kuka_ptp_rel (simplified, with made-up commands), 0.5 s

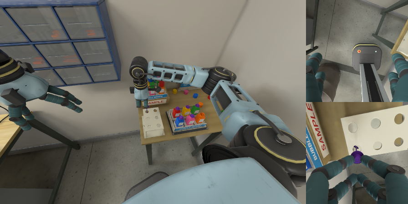R joints 78 42 -76 105 -97 97 88, 460 -148 146, 0 0 -100, -89 45 0, 8, tips 19 -11 130, 19 13 131, -19 6 131, -19 -5 131. L joints 119 44 -94 105 -66 100 -27, 423 154 316, 0 0 -100, 0 -100 0, 112, tips 19 66 131, 19 -66 131, -19 -66 131, -19 66 131. Torso joints 660. Base. Camera 123 -36 577, 58 -30 -76, -46 -89 0

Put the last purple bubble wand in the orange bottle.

R: PTP_REL {A1 2.32, A2 14.07, A3 5.72, A4 11.14, A5 7.50, A6 4.81, A7 -2.01}
R: GRIP(0.0)
L: PTP_REL {A1 0.07, A2 -0.05, A3 0.04, A4 0.00, A5 0.06, A6 0.05, A7 0.07}
